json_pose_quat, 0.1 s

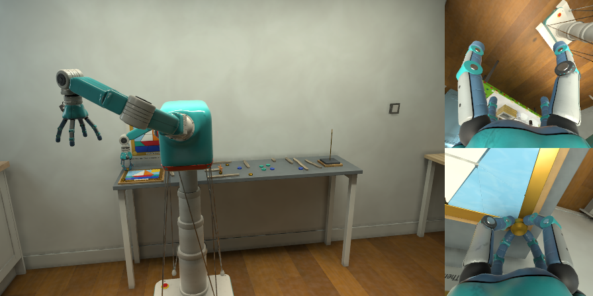R 428 -570 36, 0 -1 -100, 88 -48 1, 24, tips 0 -18 123, 19 0 122, 0 19 122, -18 0 122. L 389 429 485, 0 0 -100, 0 -100 0, 126, tips 0 73 123, 73 0 123, 0 -73 123, -73 0 123. Base. Camera -10 1600 738, -11 -96 -26, -99 12 -2
{"right": {"position": [0.428, -0.570, 0.036], "rotation": [0.005, 0.861, 0.509, -0.003], "gripper": 0.024, "thumb": [0.000, -0.018, 0.123], "index": [0.019, 0.000, 0.122], "middle": [0.000, 0.019, 0.122], "ring": [-0.018, 0.000, 0.122]}, "left": {"position": [0.389, 0.429, 0.485], "rotation": [0.000, 1.000, 0.000, -0.001], "gripper": 0.126, "thumb": [0.000, 0.073, 0.123], "index": [0.073, 0.000, 0.123], "middle": [0.000, -0.073, 0.123], "ring": [-0.073, 0.000, 0.123]}, "base": [0.000, 0.000, 0.000]}

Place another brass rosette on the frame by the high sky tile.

{"right": {"position": [0.428, -0.570, 0.033], "gripper": 0.009, "thumb": [0.000, -0.007, 0.117], "index": [0.004, -0.001, 0.115], "middle": [0.000, 0.004, 0.115], "ring": [-0.003, -0.001, 0.115]}}
